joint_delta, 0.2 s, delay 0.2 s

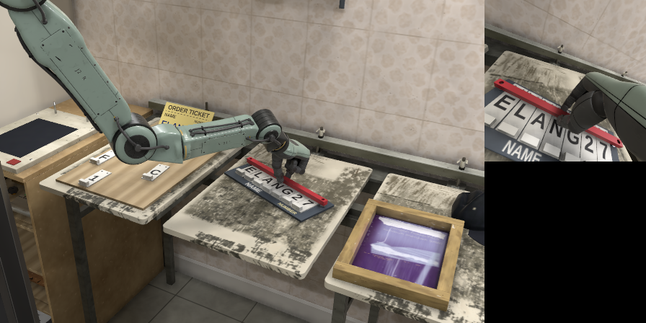R joints -15 20 70 20 -55 -16, 650 249 38, -4 18 -98, 88 47 5, 3, tips 19 40 149, 21 70 151, 8 54 76, -13 51 67. Torso joints 726. Base. Camera 294 -1087 800, 15 87 -46, 99 -16 1

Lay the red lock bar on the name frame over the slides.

R500501492501506497501t500499500i500501500m500500500r500500500 B500500500
